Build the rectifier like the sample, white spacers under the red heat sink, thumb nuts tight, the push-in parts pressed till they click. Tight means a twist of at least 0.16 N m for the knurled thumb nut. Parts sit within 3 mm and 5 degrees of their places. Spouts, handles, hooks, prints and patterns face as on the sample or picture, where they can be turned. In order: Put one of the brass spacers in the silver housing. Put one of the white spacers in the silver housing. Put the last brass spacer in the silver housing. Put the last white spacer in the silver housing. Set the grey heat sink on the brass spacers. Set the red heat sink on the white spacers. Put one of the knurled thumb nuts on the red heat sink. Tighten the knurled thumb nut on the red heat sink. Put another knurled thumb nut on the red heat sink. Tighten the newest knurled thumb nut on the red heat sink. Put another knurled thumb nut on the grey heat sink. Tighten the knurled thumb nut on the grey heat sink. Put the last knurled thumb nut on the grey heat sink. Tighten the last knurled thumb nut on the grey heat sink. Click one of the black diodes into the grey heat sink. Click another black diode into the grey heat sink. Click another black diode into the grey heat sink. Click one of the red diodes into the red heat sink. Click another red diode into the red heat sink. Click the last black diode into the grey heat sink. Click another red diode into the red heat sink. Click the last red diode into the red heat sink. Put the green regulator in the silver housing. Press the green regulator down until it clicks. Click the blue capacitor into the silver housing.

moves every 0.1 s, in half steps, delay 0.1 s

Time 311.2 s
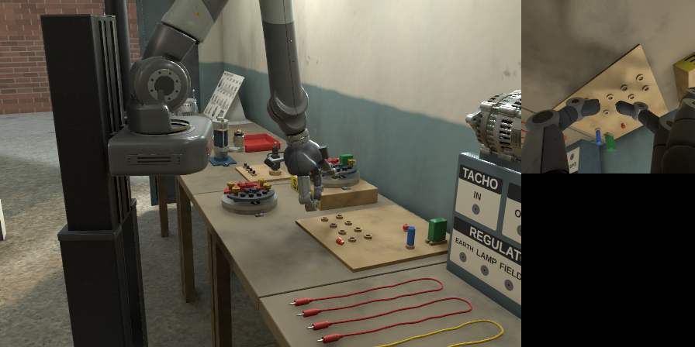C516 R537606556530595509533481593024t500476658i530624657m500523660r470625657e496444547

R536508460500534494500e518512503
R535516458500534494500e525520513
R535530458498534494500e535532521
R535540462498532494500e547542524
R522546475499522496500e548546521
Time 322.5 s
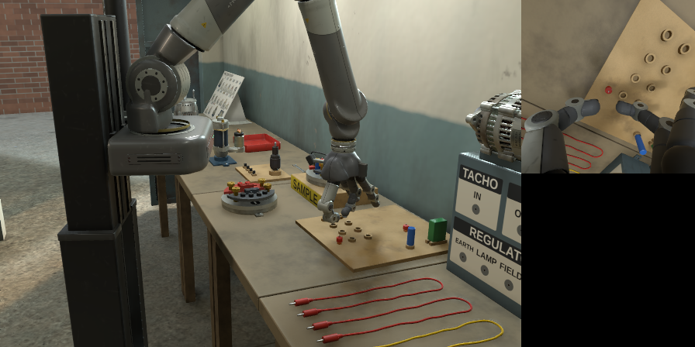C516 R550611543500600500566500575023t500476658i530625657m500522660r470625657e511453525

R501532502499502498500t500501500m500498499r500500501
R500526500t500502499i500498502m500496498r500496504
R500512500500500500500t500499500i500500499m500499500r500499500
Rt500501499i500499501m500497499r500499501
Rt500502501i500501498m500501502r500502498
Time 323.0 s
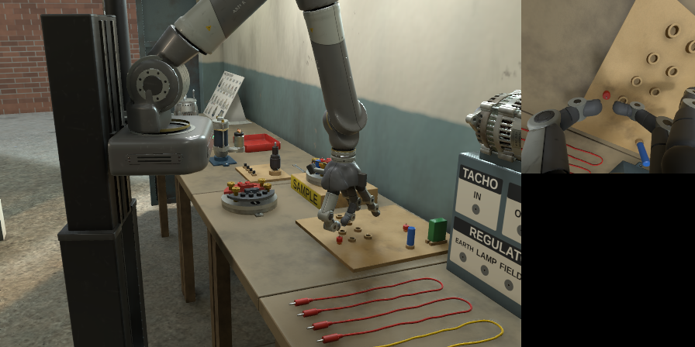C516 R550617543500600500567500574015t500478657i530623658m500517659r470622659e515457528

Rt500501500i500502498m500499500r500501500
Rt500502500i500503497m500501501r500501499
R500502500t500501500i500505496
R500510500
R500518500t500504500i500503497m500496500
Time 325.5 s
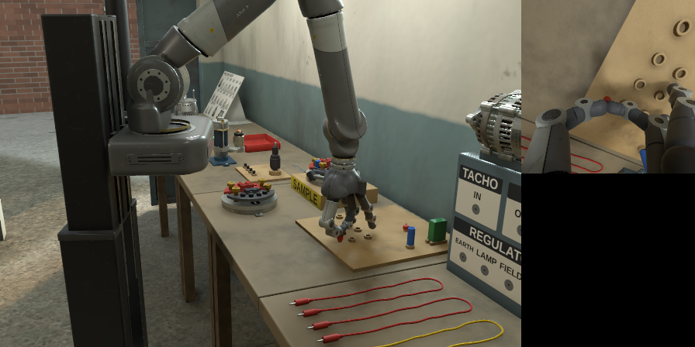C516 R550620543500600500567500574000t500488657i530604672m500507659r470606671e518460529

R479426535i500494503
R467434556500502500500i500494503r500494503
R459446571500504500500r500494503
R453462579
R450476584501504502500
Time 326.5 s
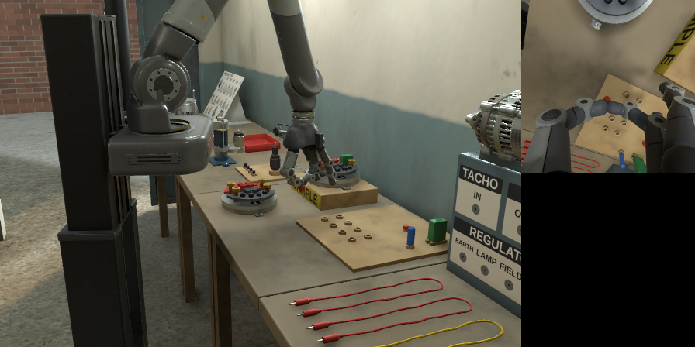C516 R527600581500600500573500569000t500488657i530595676m500507660r470595676e495444548

R449500586501504502500
R449500586502504501500
R448500584502504499500
R447500587500506500500
R447500587
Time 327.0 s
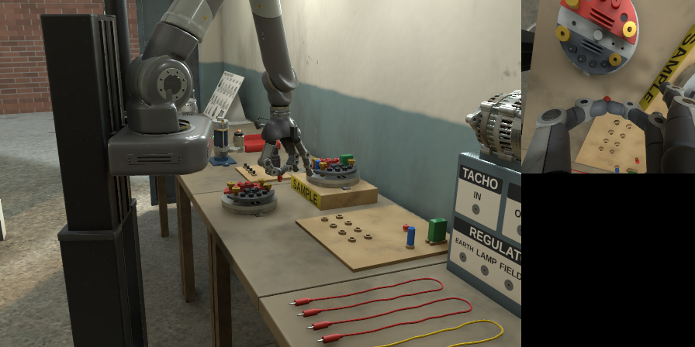C516 R512600606500600500576500565000t500488657i530595676m500507660r470595676e489445563

R449502586502504499500
R448506584502504499500
R449516582502504501500
R456526576502504501500
R471536548
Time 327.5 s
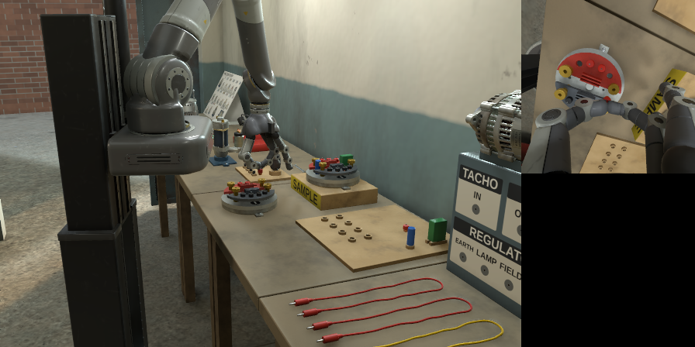C516 R498603630500600500579500562000t500488657i530595676m500507660r470595676e482450578

R485536521
R497526505
R502512499
R500502500500502500500
hold
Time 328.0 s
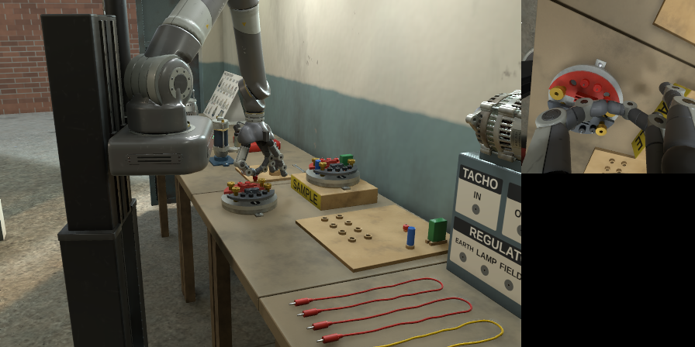C516 R495610635500600500579500561000t500488657i530595676m500507660r470595676e482456586

hold
hold
R501506498
R499512498
R499514498
R500512500
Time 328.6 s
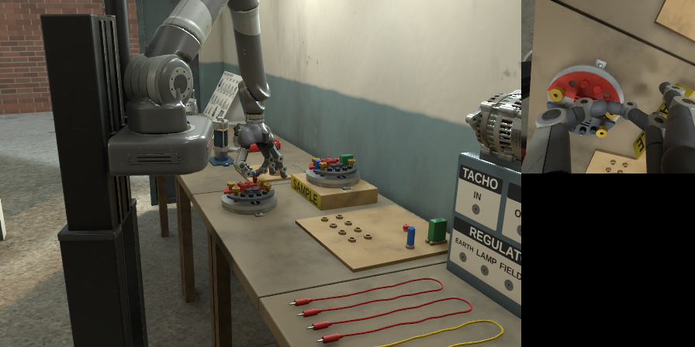C516 R495612634500600500579500561000t500488657i530595676m500507660r470595676e482457587

R500508500
R500506500
R500508500
R499512498
R499514498
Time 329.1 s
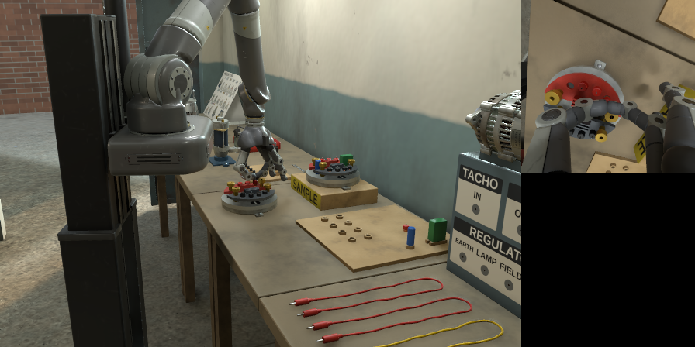C516 R495614635500600500579500561000t500488657i530595676m500507659r470595676e482458588

R499518498
R499520498
R499522496
R501524496
R501522498
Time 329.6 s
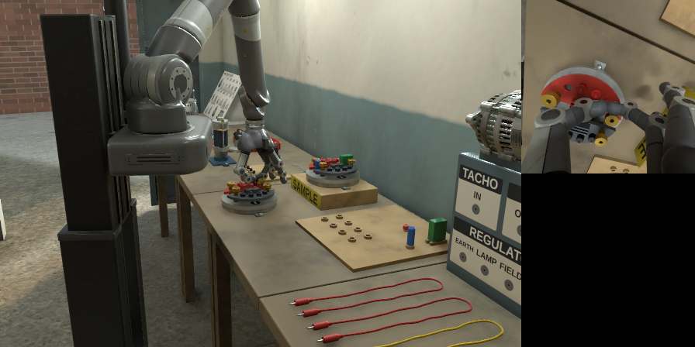C516 R495616634500600500579500561000t500488656i530595676m500507658r470595676e483460590

R501526498
R501528498
R501528498
hold
hold
R501518498t500503500m500495499
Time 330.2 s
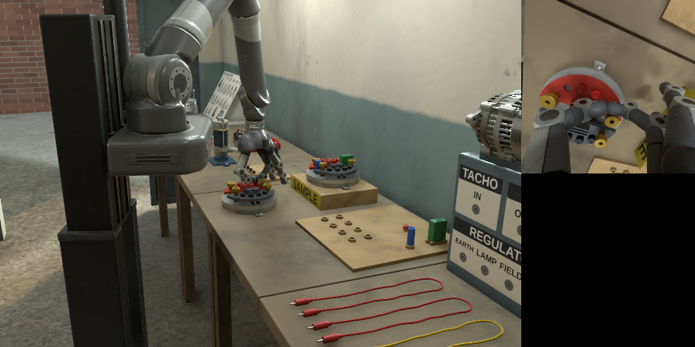C516 R495617635500600500579500561000t500487655i530595676m500507657r470595676e483460590

R499510498t500500501m500499500
R499502498t500498500m500501500
R499494498t500497500m500503500
R499472498t500495500m500504500
R503448497500498500500t500496501i500507497m500507501r500507497
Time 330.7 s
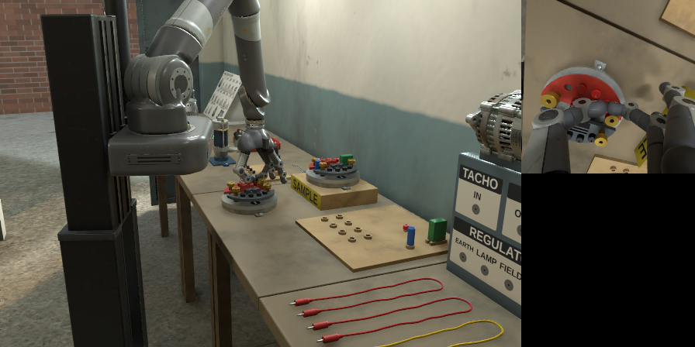C516 R495615634500600500579500561000t500485655i530595676m500508657r470595676e483460589

R515428487500496500500t500497502i500517491m500507502r500517491
R529418479500492500500t500498502i500520488m500506502r500519489
R550426464500486500500t500498502i500520486m500504502r500515490
R569444450498482501500r500512491
R581464442498480501500i500510492r500511491
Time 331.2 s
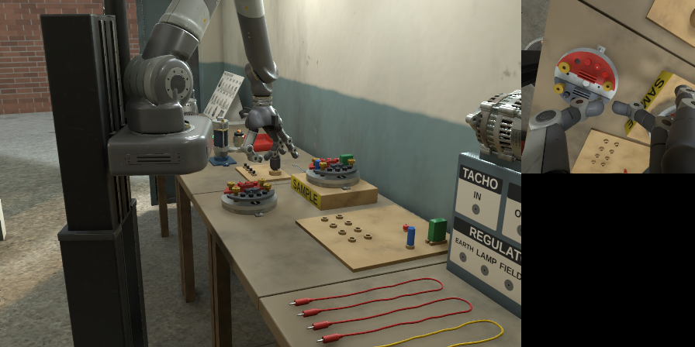C516 R503596628500600500574499567012t500481657i530617663m500517659r470614665e482448575

R585480441498478501500
R587490441500476500500r500505496
R586496439500476500500
R588500438500478500500i500501499r500501499
R588502438500478500500
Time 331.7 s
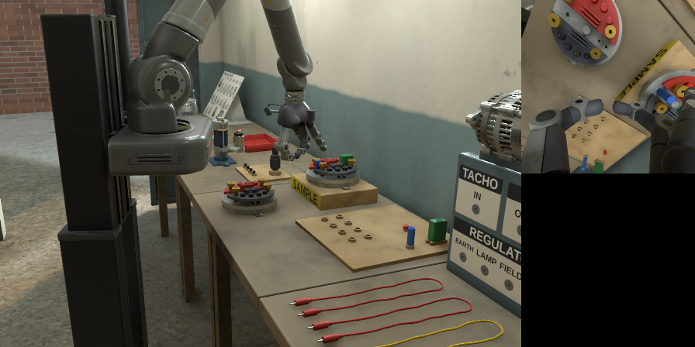C516 R527591611500600500557500582013t500481658i530624658m500517660r470625657e491445561

R586502439498476501500
R586500439498476499500r500503497
R588500438499478498500
R586500439500478500500
R586500439500476500500
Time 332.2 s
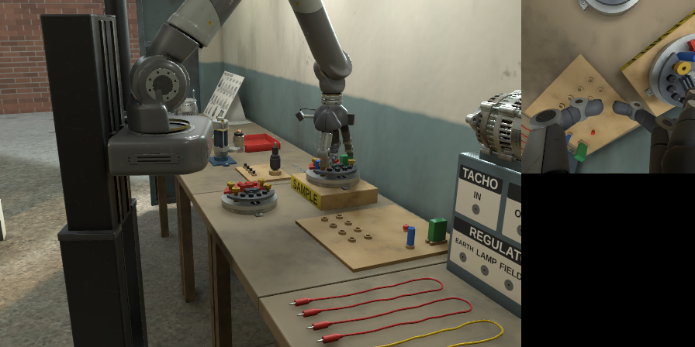C516 R554591592500600500535500594013t500480658i530625657m500517660r470622659e505450547

R587500441499476498500
R586500439499478498500
R586504439500478500500
R588512438500478500500
R585522441499478498500
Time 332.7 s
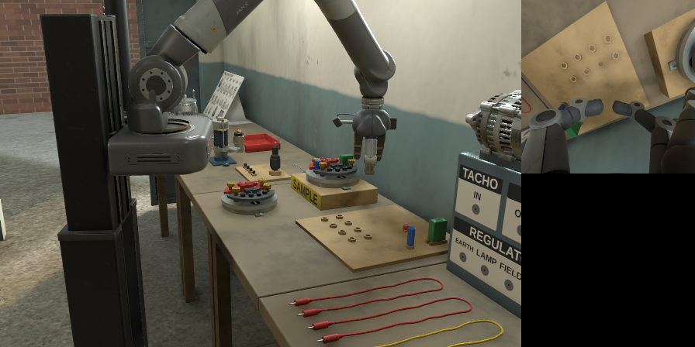C516 R576592577500600500515500599013t500480658i530625657m500517660r470622659e513456538

R580536445499478498500
R572550449499480498500
R559570459499484498500
R541584471499490498500
R521576485
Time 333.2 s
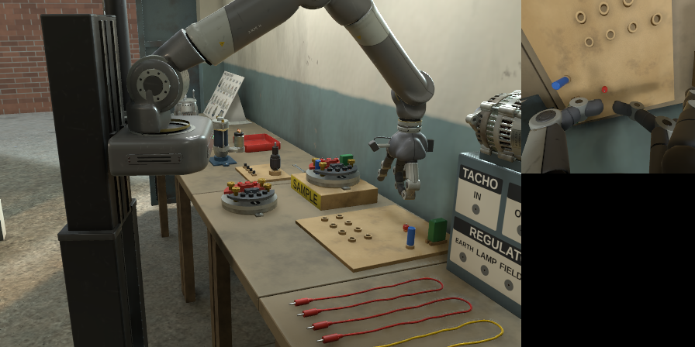C516 R597609563499600500496500600013t500480658i530625657m500517660r470622659e529476530

R506556498501498498500
R499532502
R498514501
R498506501
hold
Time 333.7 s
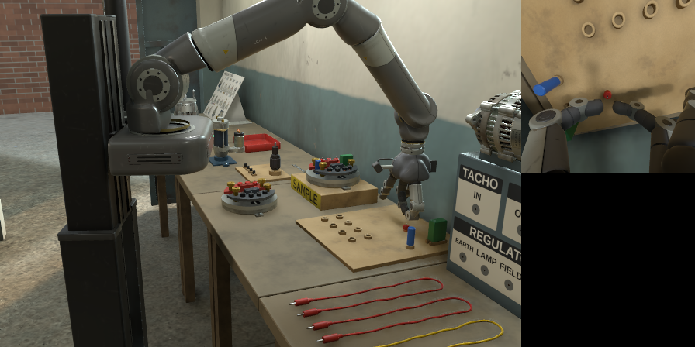C516 R598617562500600500495500600013t500480658i530625657m500517660r470622659e532481530

hold
hold
R500510500
R499520502t500504500m500496500r500503497
R499522502t500505500m500495500
R500516500
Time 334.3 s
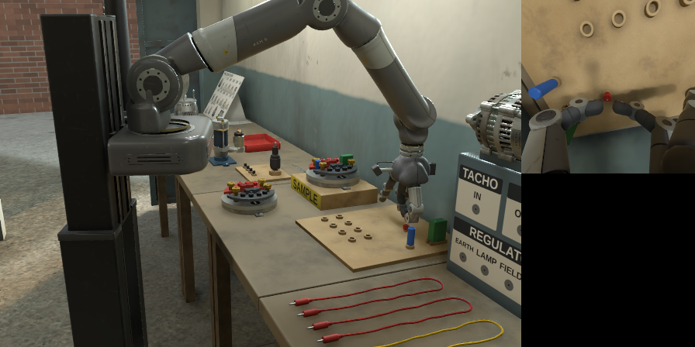C516 R597621563500600500495500600010t500482658i530625657m500516660r470622660e533484531

R499512498t500504500m500495500r500503497
R500510500t500504500m500495500
Rm500495500
R500502500t500504500m500496500
Rt500504500
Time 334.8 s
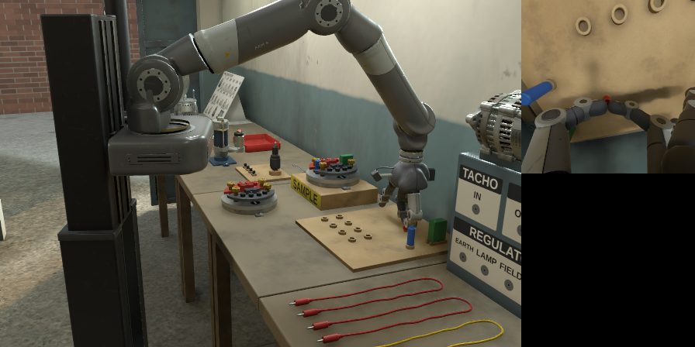C516 R598623563500600500495500600000t500487658i530625657m500509660r470621660e534485531

Rt500501499i500498502m500497498r500502498
R500502500t500502498i500494505m500495497r500500499
R500504500i500493506r500499501
Ri500493506m500495498r500499501
R500504500t500503499i500493506r500499500
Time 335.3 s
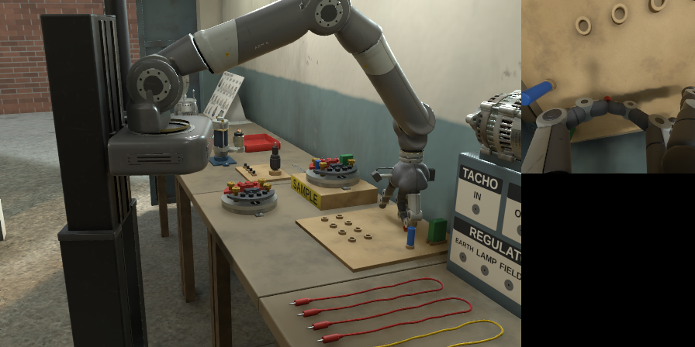C516 R598623563500600500495500600000t500488657i530620661m500507659r470618663e534485531

Rt500504498i500494505m500494497r500498502
Ri500496503m500493497r500497503
Rr500492506
Rt500505497i500498501m500492496r500494504
R498500501i500499501m500491495r500496503
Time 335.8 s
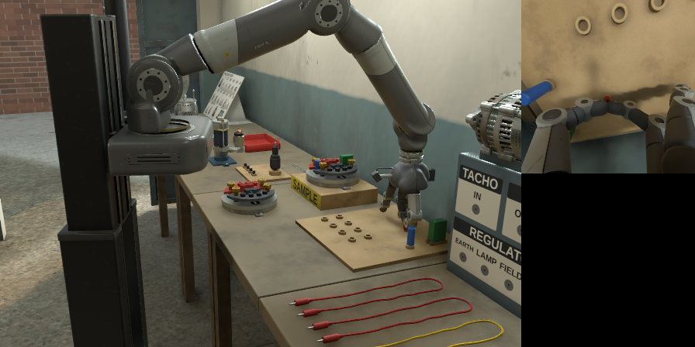C516 R598623563501600500495500600000t500488657i530611668m500507659r470615666e534485531

R498480501t500506497i500499500r500500499
R494456502500498500500
R476434511500492500500i500501499r500500499
R457424523498484501500i500503498r500493504
R438434535498476501500
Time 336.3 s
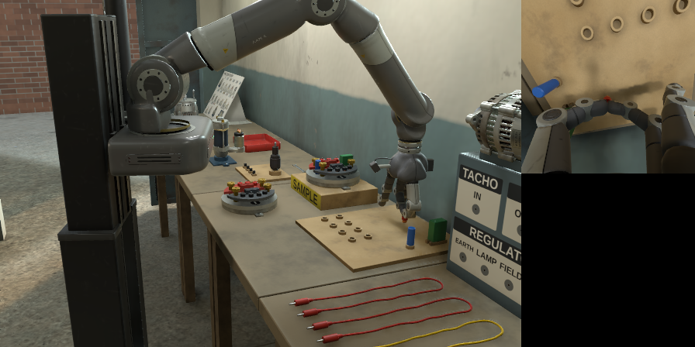C516 R595615564501600501493500600000t500489658i530604673m500507660r470608669e530478531

R423452544501472502500r500492505
R416470546501468502500r500494503
R412484547501466502500e471462509
R409494550499466502500e475470514
R409498552498466501500i500503498r500498501
